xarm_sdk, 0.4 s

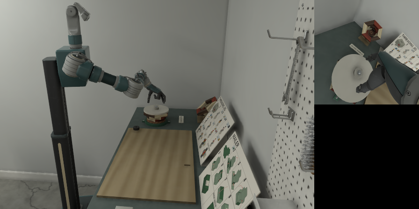R 540 186 1027, 1 1 -100, 99 -13 1, 95, tips 16 -7 124, 24 101 126, 6 104 125, -10 40 66, -21 39 59. Base. Camera 335 -1541 1648, 12 93 -35, 99 -12 0
arm.set_servo_cartesian([540.4, 186.2, 1027.0, 179.7, -0.4, 82.8])
arm.set_gripper_position(839)
arm.move_thumb(15.5, -7.2, 124.0)
arm.move_index(23.8, 101.2, 125.8)
arm.move_middle(5.9, 103.9, 125.3)
arm.move_ring(-9.9, 40.4, 65.9)
arm.move_little(-21.2, 39.3, 59.3)
base.move(0.0, 0.0, 0.0)

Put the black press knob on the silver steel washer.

arm.set_servo_cartesian([510.6, 149.1, 1031.2, 179.6, -0.3, 96.7])
arm.set_gripper_position(532)
arm.move_thumb(14.6, 10.0, 124.3)
arm.move_index(23.5, 83.7, 125.5)
arm.move_middle(5.9, 83.0, 125.3)
arm.move_ring(-10.0, 40.4, 65.1)
arm.move_little(-21.0, 39.2, 59.3)
base.move(0.0, 0.1, 0.0)
